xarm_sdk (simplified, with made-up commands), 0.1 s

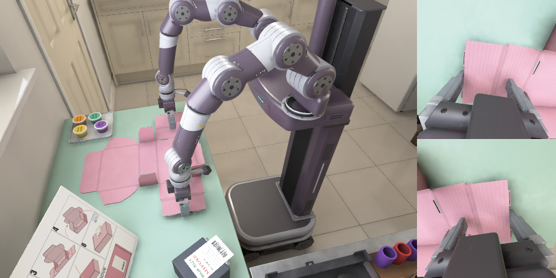R 462 -210 21, 0 7 -100, -1 -100 -7, 94. L 470 241 20, 1 -8 -100, -2 -100 8, 94. Base. Camera 475 818 833, -13 -72 -68, -98 20 -3
right.set_servo_cartesian([461.7, -209.6, 21.0, -175.9, -0.1, -0.8])
right.set_gripper_position(850)
left.set_servo_cartesian([470.0, 241.4, 19.9, 175.5, -0.9, -1.2])
left.set_gripper_position(850)
base.move(0.0, 0.0, 0.0)

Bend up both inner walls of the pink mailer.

right.set_servo_cartesian([461.1, -203.8, 29.1, -175.2, 0.0, -0.5])
right.set_gripper_position(848)
left.set_servo_cartesian([469.3, 235.4, 27.8, 174.8, -0.8, -1.3])
base.move(-0.1, 0.0, 0.0)
